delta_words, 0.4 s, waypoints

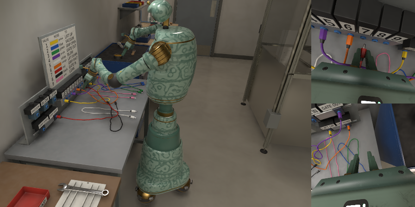R -242 572 1926, -49 87 7, 13 -1 99, 26. L -480 718 1554, -50 87 6, 13 1 99, 16. Base. Camera 827, 2 47 88, 100 -5 0

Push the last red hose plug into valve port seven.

R right 0 L left 1 down 1 near 2 tipaway 0 close 16 B500500500
